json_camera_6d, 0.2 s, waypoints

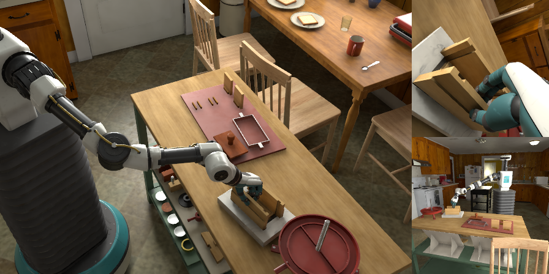R 149 214 1425, 20 87 45, 77 -42 47, 8, tips 15 35 125, 23 58 126, 6 57 125, -10 42 57, -22 42 52. Base. Camera 1244, 1 -72 -69
{"arm": {"position": [0.149, 0.214, 1.425], "rotation": [-0.602, -0.251, 0.758, 0.772, -0.424, 0.473], "gripper": 0.008, "thumb": [0.015, 0.035, 0.125], "index": [0.023, 0.058, 0.126], "middle": [0.006, 0.057, 0.125], "ring": [-0.010, 0.042, 0.057], "little": [-0.022, 0.042, 0.052]}, "base": [0.000, 0.000, 0.000]}

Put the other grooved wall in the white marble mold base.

{"arm": {"position": [0.149, 0.217, 1.425], "rotation": [-0.600, -0.249, 0.760, 0.773, -0.426, 0.470], "gripper": 0.000, "thumb": [0.014, 0.043, 0.123], "index": [0.023, 0.055, 0.124], "middle": [0.006, 0.053, 0.124], "ring": [-0.010, 0.041, 0.058], "little": [-0.022, 0.042, 0.052]}, "base": [0.000, 0.000, 0.000]}
